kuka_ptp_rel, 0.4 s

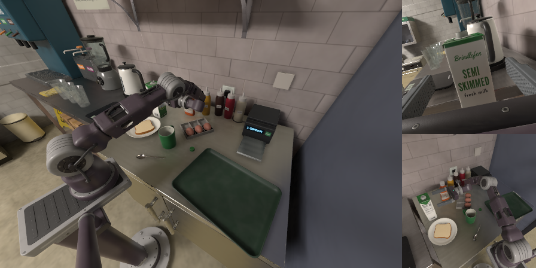R joints 7 70 20 62 71 84 52, 573 261 1044, -13 99 0, 99 13 0, 110. Camera 172 -404 1394, 55 50 -67, 67 -74 0

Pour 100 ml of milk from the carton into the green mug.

PTP_REL {A1 -1.58, A2 -0.16, A3 0.59, A4 0.83, A5 0.93, A6 -1.94, A7 -0.55}
GRIP(90.0)
